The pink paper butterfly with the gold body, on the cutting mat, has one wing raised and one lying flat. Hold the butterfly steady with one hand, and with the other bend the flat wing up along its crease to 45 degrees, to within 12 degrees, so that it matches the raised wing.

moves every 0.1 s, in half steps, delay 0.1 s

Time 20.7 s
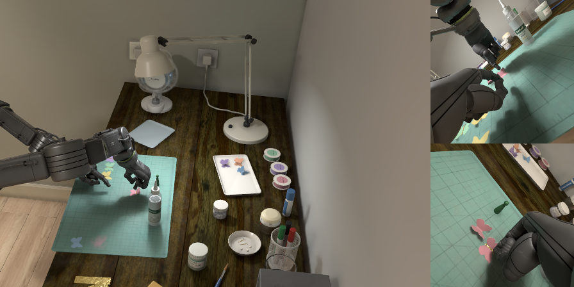C535 R465774579480598495595521523000t518537568i515539604m505536562r492534555l481533550e432696508 L431778582536593495407536499000t528435580i524408602m504466554r492468550l482468546e329734621

R498516502
R498508500
hold
Ri500502501
hold
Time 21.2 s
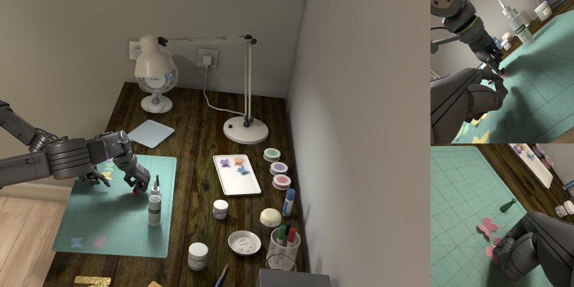C535 R465777580480598495595520523000t518537568i515538604m505536562r492534555l481533550e433697509 L431777582536593495407536499000t528435580i524408602m504466554r492468550l482468546e329734621

hold
Ri499503501
R492502498
R484502499
R472502496i499504501
R460502494
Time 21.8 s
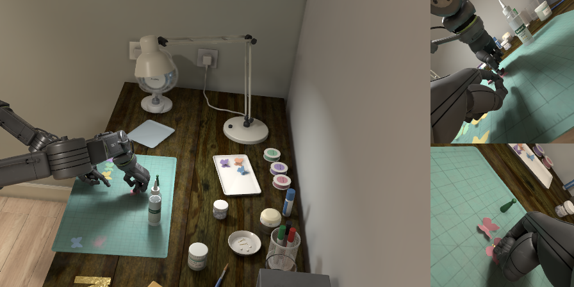C535 R464777580480598496595520523000t518537568i515539604m505536562r492534555l481533550e433697509 L431778582536593495407536499000t528435580i524408602m504466554r492468550l482468546e329734621

R457502493
R460502494 L498498500
R470498496
R482494496i499505502
R493486496 L502502498
